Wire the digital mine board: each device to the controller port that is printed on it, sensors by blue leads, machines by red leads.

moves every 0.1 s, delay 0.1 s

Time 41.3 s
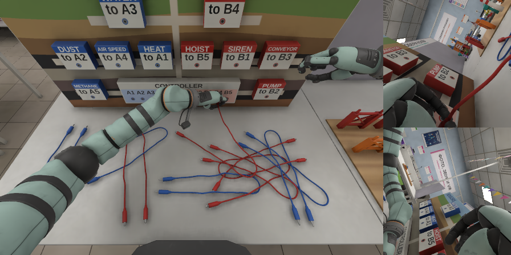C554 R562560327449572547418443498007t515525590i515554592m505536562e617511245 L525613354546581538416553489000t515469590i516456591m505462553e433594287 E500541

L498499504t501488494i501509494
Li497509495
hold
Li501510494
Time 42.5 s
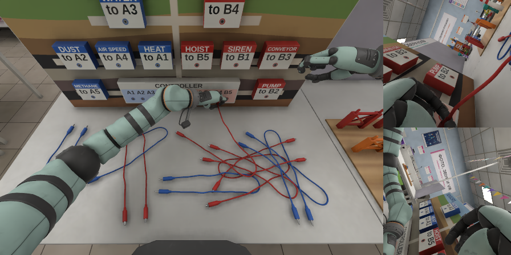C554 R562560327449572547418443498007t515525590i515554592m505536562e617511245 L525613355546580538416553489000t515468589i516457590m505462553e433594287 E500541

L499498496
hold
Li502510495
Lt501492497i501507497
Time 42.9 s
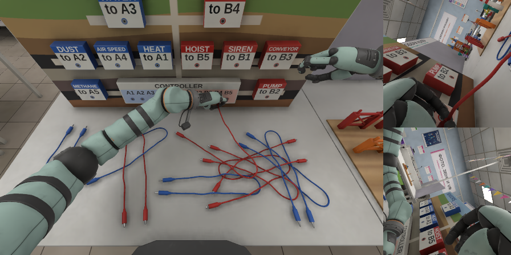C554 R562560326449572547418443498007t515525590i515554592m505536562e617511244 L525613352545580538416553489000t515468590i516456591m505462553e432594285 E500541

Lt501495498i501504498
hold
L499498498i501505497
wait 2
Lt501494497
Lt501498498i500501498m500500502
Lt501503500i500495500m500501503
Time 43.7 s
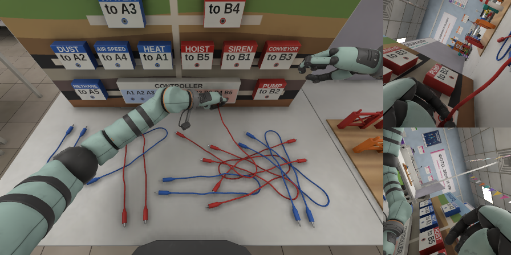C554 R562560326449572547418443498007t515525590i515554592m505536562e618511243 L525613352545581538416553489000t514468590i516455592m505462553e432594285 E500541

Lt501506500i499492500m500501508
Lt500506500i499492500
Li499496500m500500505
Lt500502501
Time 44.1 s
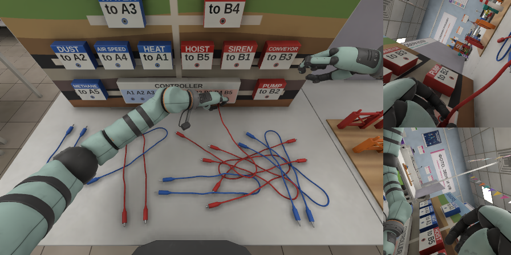C554 R562560326449572547418443498007t515525590i515554592m505536562e618511244 L525613352546581538416553489005t515473590i515448591m505464560e432594285 E500541

Lm500500501
Lm500500501e497493504
L499498498e490480511
L499498498e487469516
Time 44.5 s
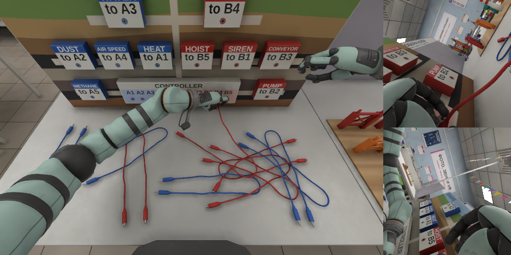C554 R562560326449572547418443498007t515525590i515554592m505536562e618511244 L525613352546580538416553489007t515475591i515446591m505464562e431593286 E500541

Le490465517
Le494466515
Le498469512
Le501475508
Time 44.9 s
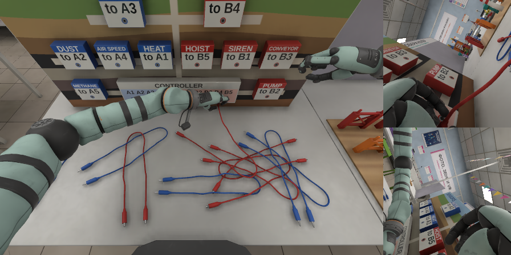C554 R562560326449572547418443498007t515525590i515554592m505536562e618511243 L525612352546580538416553489007t515475591i515446591m505464562e426578293 E500541

Le503483505
L499498498e503488504
Le503491503
hold
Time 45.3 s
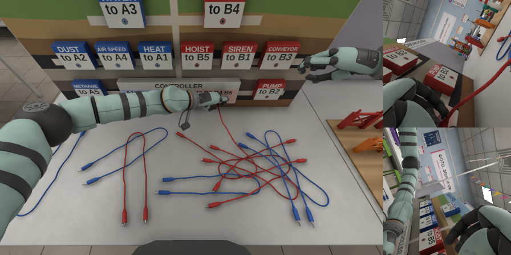C554 R562560326449572547418443498007t515525590i515554592m505536562e618511244 L525613352545580538416553489007t515475591i515446591m505464562e427567296 E500541

Le503495502
hold
hold
Le503494502
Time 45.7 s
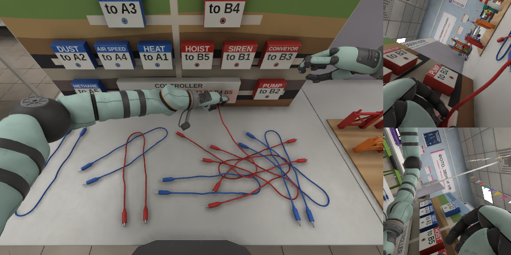C554 R562560326449572547418443498007t515525590i515554592m505536562e618511243 L525612352546580538416553489007t515475591i515446591m505464562e427566297 E500541

hold
L498498498500499500500
L493489491500498501500
L486478481500497502500
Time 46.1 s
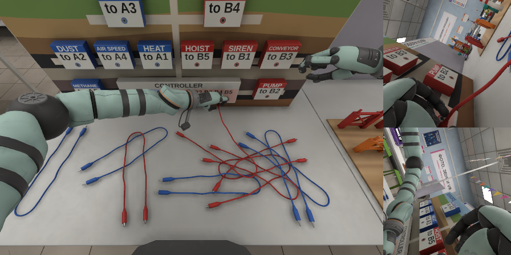C554 R562560326449572547418443498007t515525590i515554592m505536562e618511243 L525612351545581539416553488007t515475591i515446591m505464562e427564297 E500541

L478471472501492505500e470476494
L471468468501484510500e468473492
L470474470499479514500e480470494
L473482476499476515500e496470499
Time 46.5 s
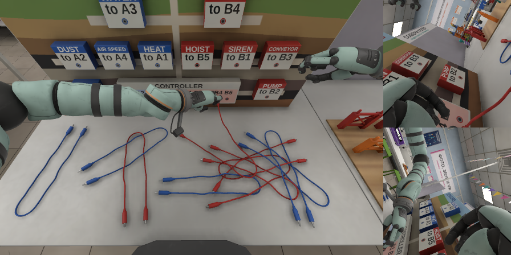C554 R562560326449572547418443498007t515525590i515554592m505536562e618511244 L513599339524585547414541469007t515475591i515446591m505464562e413551295 E500541

L476488482498475516500
L477493486496474517500
L477500489495474517500
L478507489494474516500
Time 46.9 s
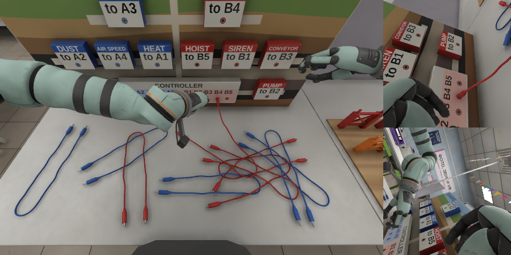C554 R562560326449572547418443498007t515525590i515554592m505536562e618511244 L502596333489588546423522440007t515475591i515446591m505464562e416542295 E500541

L480521491494477514500
L484535494494481512500e528508507
L490536496496487508500
L495529497498494503500
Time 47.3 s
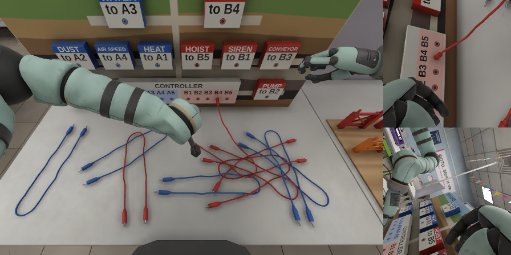C554 R562560327449572547418443498007t515525590i515554592m505536562e617511244 L493611330459587529444501417007t515475591i515446591m505464562e429543299 E500541

L498518498
hold
hold
hold
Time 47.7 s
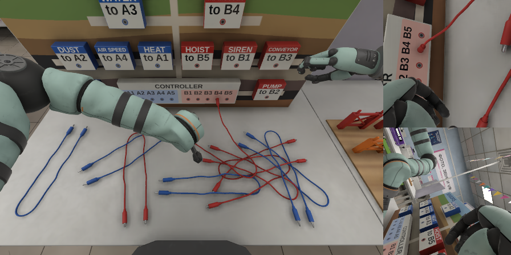C554 R562560327449572547418443498007t515525590i515554592m505536562e617511244 L493615329458587527446500416007t515475591i515446591m505464562e430546299 E500541

hold
hold
L499499500
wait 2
L499512500
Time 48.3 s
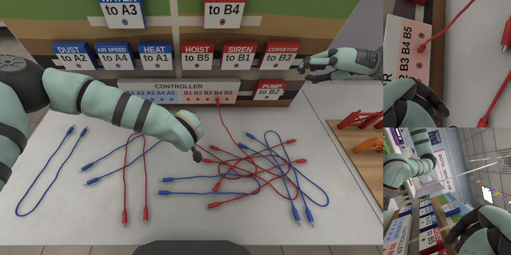C554 R562560327449572547418443498007t515525590i515554592m505536562e617511244 L493615330458587527446500416007t515475591i515446591m505464562e430546299 E500541

L499525500
L499525499
L499520499
L499516499
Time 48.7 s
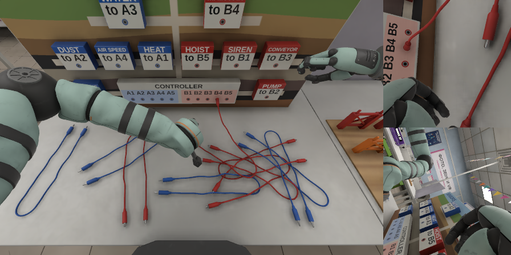C554 R562560327449572547418443498007t515525590i515554592m505536562e617511244 L493624330458587527446500416007t515475591i515446591m505464562e431552299 E500541

L499512499
L499506498
hold
Lt501496500i501505500
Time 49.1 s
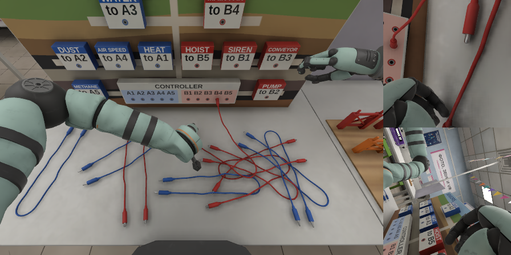C554 R562560327449572547418443498007t515525590i515554592m505536562e617511244 L493630330458587527446500416007t514474590i515446591m505464562e431557300 E500541

hold
hold
Li500504501
Lt500498500i500504501
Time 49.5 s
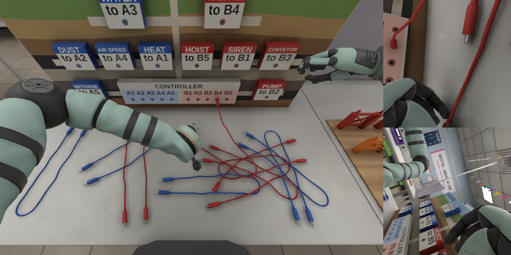C554 R562560327449572547418443498007t515525590i515554592m505536562e617511244 L493630330458587527446500416002t514471590i515450591m505464562e431557299 E500541

Lt500498500i500504501
Lt500497500i500504500
L498501499t500501500i500504500
Lt500499499i500502499
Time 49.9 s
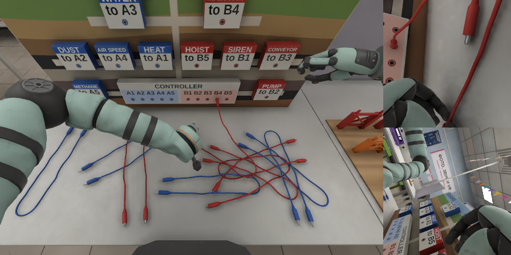C554 R562560327449572547418443498007t515525590i515554592m505536562e617511244 L493629330458587527446501416000t514470590i516453591m505464562e431557299 E500541

Lt501494497i501506497m500500498
Lt502489495i502509495m500500497
Lt502489495i502510495
L499495498m500500497
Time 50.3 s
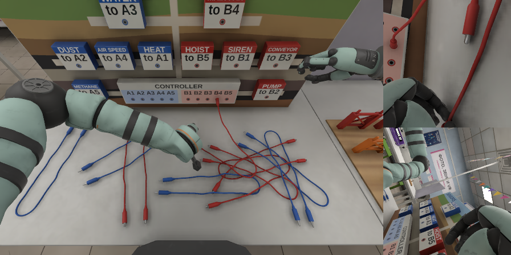C554 R562560327449572547418443498007t515525590i515554592m505536562e617511244 L493630330458587527446501416000t515468589i516454590m505464561e431557299 E500541

L499487498e500489501
L499475500t501492496m500500497
L499465499t501495498i501505498
L499462498t501496498m500500497
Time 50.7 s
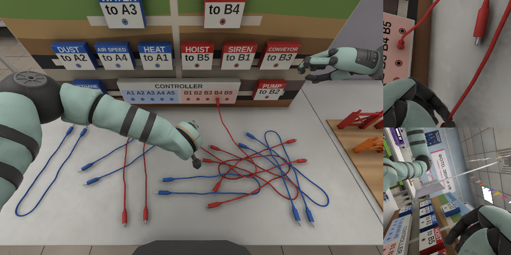C554 R562560327449572547418443498007t515525590i515554592m505536562e617511244 L493624330458587527446500416000t515468590i516455591m505464557e431552299 E500541

L499465499t501495498
L499475500t501495498m500500498
L500489499m500499498
L499497499
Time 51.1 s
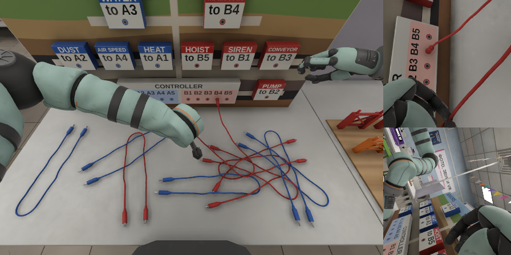C554 R562560327449572547418443498007t515525590i515554592m505536562e617511244 L493610330459587527445500416000t515468590i516454592m506464554e428543299 E500541

hold
hold
R496486498500499498500 L502481498501503499500
R493473498501497495500 L507462497503507497500e492477496
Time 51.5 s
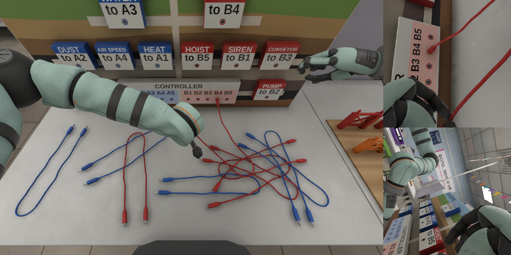C554 R562560326449572547418443498007t515525590i515554592m505536562e617511244 L493609330459587528445500416000t514468590i516455592m506463553e428543299 E500541

R490464497502495494500 L512451495505513493500
R488458497502495493500e488486498 L516446494506518490500
R487456498502495493500e490490499 L520446494507521488500t501494497i501506497
R487456499502495493500e492492501 L522447495506523486500t501493496i501507496
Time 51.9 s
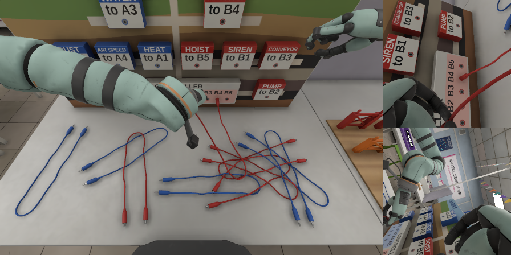C554 R558543326453576545413451491007t515525590i515554592m505536562e613504242 L500587328477588542429514431000t514468590i516455592m506463553e422533296 E500541

R488456498502494493500e493494504 L523446498505524485500t501491496i501508495
R488456497503494493500e492495507 L523447501504525484500t502490495i502509494
R488456498503494493500e488494509 L522449507503526484500i502510494
R488457498503495494500e485492511 L521451514501525484500t502489494i502511493
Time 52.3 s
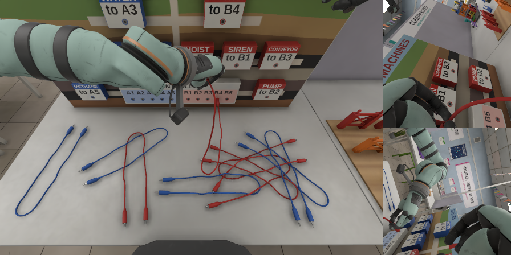C554 R553522326458580544409463480007t515525590i515554592m505536562e609500243 L513561329518585549413538467000t515468590i516455591m506463553e411528291 E500541

R489462499503495495500e486494511 L518460525500521486500
R491467498503496495500e488496512 L514469534500516489500e512493503
R493474498502497496500e490497511 L508479535500509492500e514509509
R494480498502497498500e491498511 L503489530501504496500
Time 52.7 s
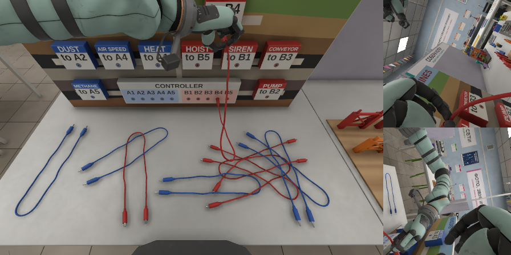C554 R550509325462581544408471474007t515525590i515554592m505536562e605498246 L520548340542581542415551487000t515468590i517455591m506463553e414525291 E500541

R496487499501498499500e494500508 L500497518
hold
L499498499t501490495i501510494
R499499497 Lt501493497i500507496
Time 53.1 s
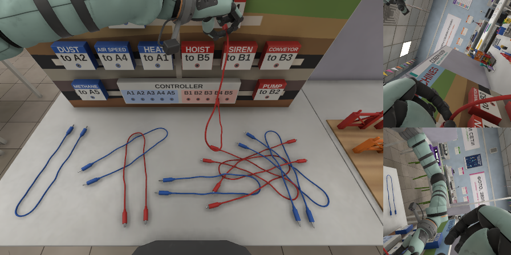C554 R548505326462581544408472471007t515525590i515554592m505536562e602498248 L521547347544580541415552489000t515468590i517455591m506463553e417530293 E500541

L500499498500500499500t501495498i500505498
hold
L499499499
Li501506497
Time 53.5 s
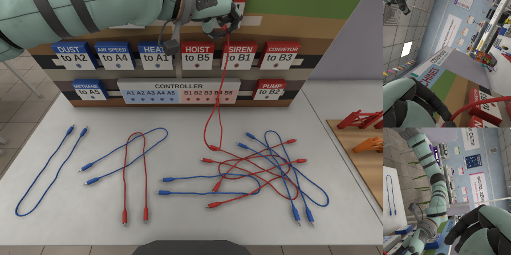C554 R548505326462581544408472471007t515525590i515554592m505536562e602498249 L521547347545579541416553489000t514468590i516455592m506463553e417530294 E500541

hold
hold
hold
hold
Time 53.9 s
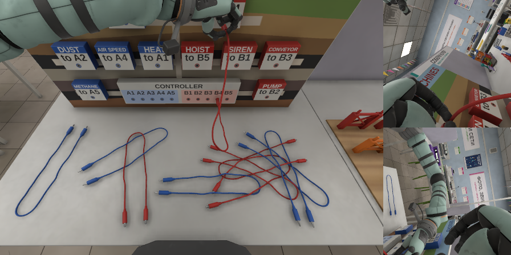C554 R548505325462581544408472471007t515525590i515554592m505536562e602498249 L521547347545579541416553489000t514468590i516455592m506463553e417530294 E500541

hold
hold
hold
hold
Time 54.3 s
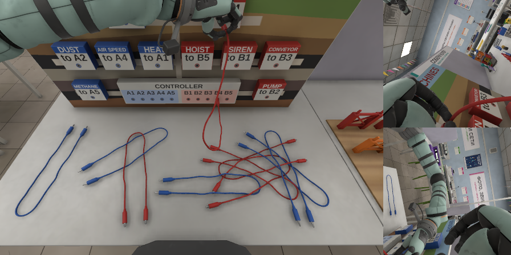C554 R548505325462581544408472471007t515525590i515554592m505536562e602498249 L521547347545579541416553489000t514468590i516455592m506463553e417530294 E500541

hold
R512520500508498508500 L500499499
R523542501516495517500 L500500500
R530550500517495521500 L502500500
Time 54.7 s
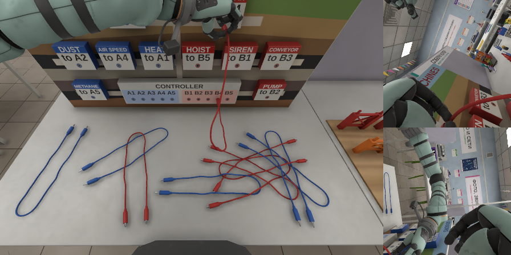C554 R552511326454574550412467467007t515525590i515554592m505536562e608501247 L521547347545579541416553489000t514468590i516455592m506463553e418530294 E500541

R530550501515497521500 L502499500
R526549501514498522500 L500499500
R523547501512498521500 L498499500
R519539501509500517500 L497499500
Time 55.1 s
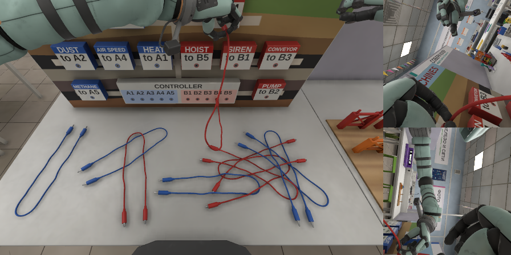C554 R564536328430537561430447452007t515525590i515554592m505536562e623521243 L521548348545579541416553489000t514468590i516455592m506463553e417531294 E500541

R514529501507501513500 L498499500
R508515500504500507500 L499499499
hold
R499498498500500500500
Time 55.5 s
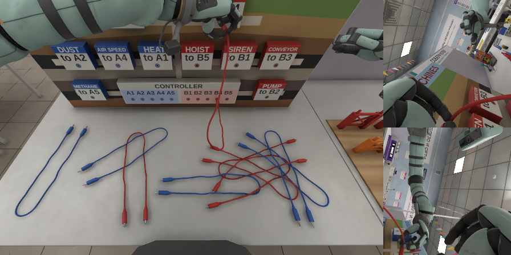C554 R569544328427524564437442449007t515525590i515554592m505536562e624524245 L521548348545579541416553489000t514468590i516455592m506463553e417532294 E500541

hold
R498498499
hold
L500499500
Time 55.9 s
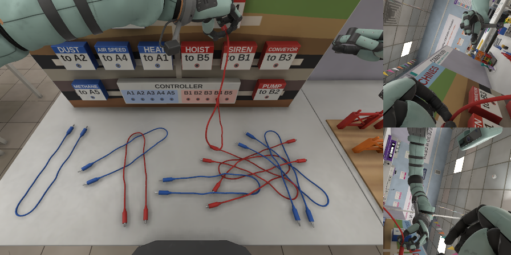C554 R569544328427524564437441449007t515525590i515554592m505536562e624523245 L521548348545579541416553489000t514468590i516455592m506463553e417532294 E500541

L501498501
L501497502
L499497503
L498498505
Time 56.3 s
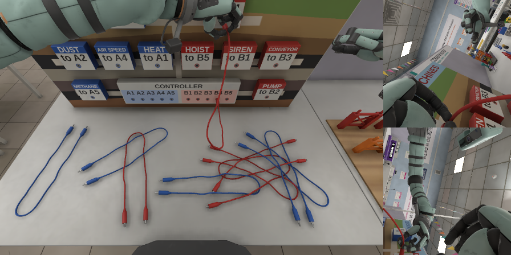C554 R569544328427524564437442449007t515525590i515554592m505536562e624523245 L522547350545579541416553489000t514468590i516455592m506463553e418532295 E500541

L496497507
L496496508
L497498509t500493497i501507496
L498500508t501492496i502508495
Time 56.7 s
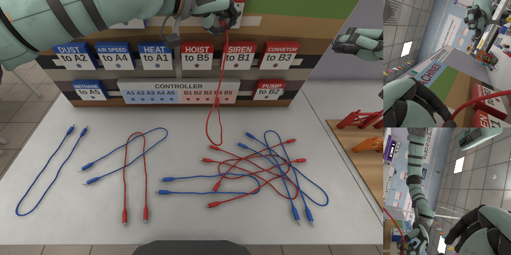C554 R569543329427524564437442449007t515525590i515554592m505536562e624524246 L521547353545579541416553490000t515468590i516455592m506463553e419534296 E500541

Lt501491496i502509495
L497500506t500490495i501510494
Lt500489494
Lt500488494i501511493
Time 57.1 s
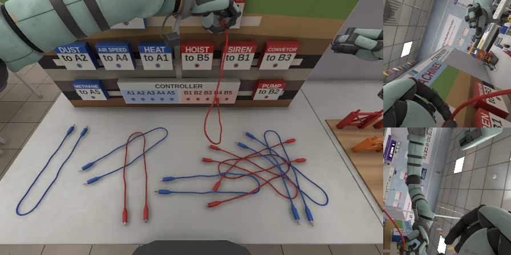C554 R569544329427524564437442449007t515525590i515554592m505536562e624524247 L521547354545579541416553490000t517468590i518455591m506463553e420535297 E500541

hold
L497500504
L494501506
L494501507
L495500508
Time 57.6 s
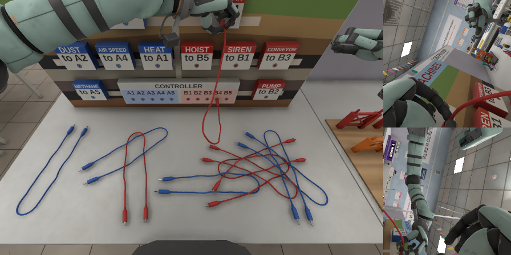C553 R569544329427524564437442449007t515525590i515554592m505536562e623524247 L520547355545579541416553490000t516468590i517455591m506463553e420536298 E500541

hold
L497499508
L499499503
L500499498
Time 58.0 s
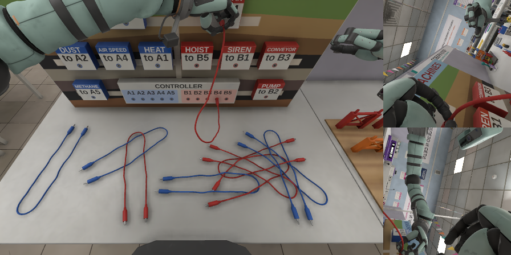C553 R569544329427524564437442449007t515525590i515554592m505536562e623524247 L520547355545579541416553490000t516468590i517455591m506463553e420536297 E500541

L500499496
L500498496
hold
hold
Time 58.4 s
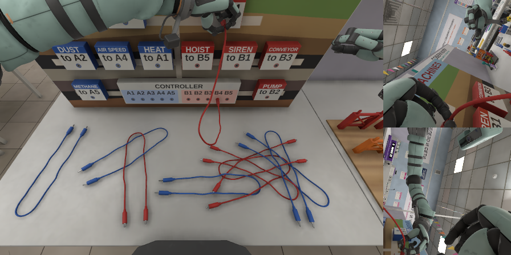C554 R569544329427524564437442449007t515525590i515554592m505536562e624523245 L520547353545579541416553489000t515468590i517455592m506463553e419534295 E500541

Lt501493497i501507496
hold
hold
Lt501492496
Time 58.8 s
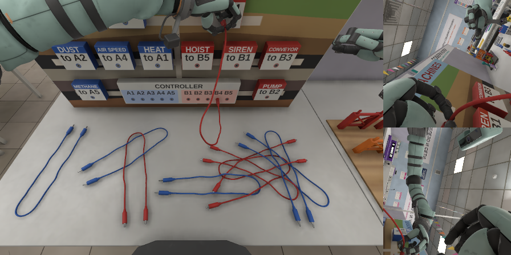C554 R569544328427524564437442449007t515525590i515554592m505536562e624523245 L521547353545579541416553489000t515468590i519455592m506463553e419534295 E500541

Lt501496498i498503497m500500503
Lt500503499i497497499m500501506
Lt500506500i497492500
Lt500506500i498492500m500500505
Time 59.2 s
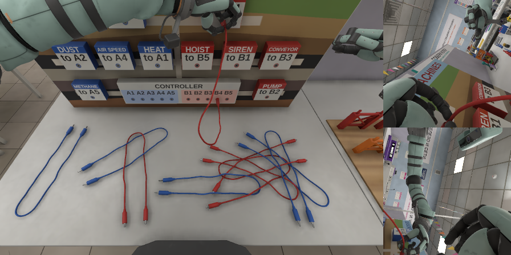C554 R569544328427524564437442449007t515525590i515554592m505536562e624523245 L521547352545579541416553489000t515470590i517453591m506463557e419534295 E500541

Li498494501m500500504
Li499498500
hold
R499499498 L496496495
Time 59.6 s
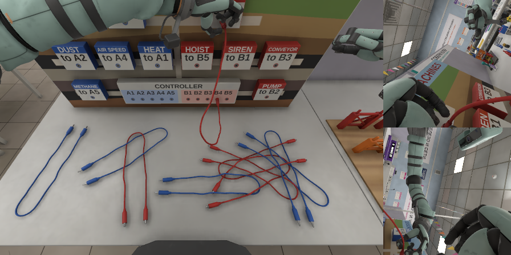C554 R569544328427524564437442449007t515525590i515554592m505536562e624523245 L521547352545579541416553489007t515475590i515447592m506464562e419534295 E500541

R500500495498501499500 L487488484
R500502492496501499500 L475482474501500499500e471484485
R500503490495502499500 L461484467502500497500
R501505488493503499500 L450491465503501496500
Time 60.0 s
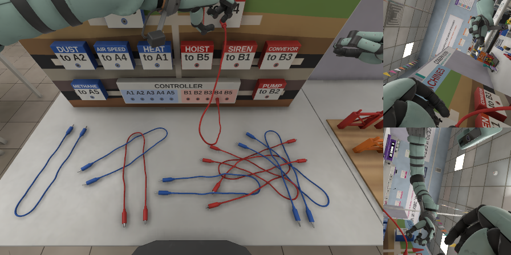C554 R569545326428528563436440453007t515525590i515554592m505536562e625524243 L513542345546578542417554490007t515475590i515447592m506464562e412529291 E500541

R501508486491503499500 L445498466503501496500
R502510485490503500500 L444506469503501495500
R503511484490503500500 L445510471503501495500
R503511484490503500500 L445513473503501495500
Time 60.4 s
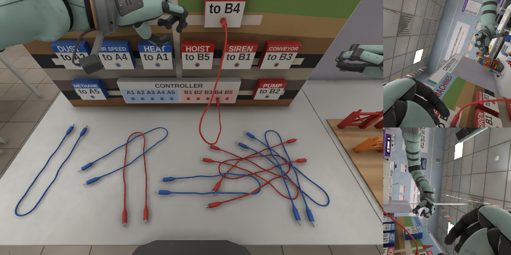C554 R571550320432538562433434467007t515525590i515554592m505536562e630528234 L486543329552571547421562494007t515475590i515447592m506464562e383536271 E500541

R504510484490503501500 L447514475503501495500
R504510484490503502500 L449515477503501494500
R503510485491502502500 L451516479503501495500e477529452
R503509486492502502500 L453515481503501495500e483529454
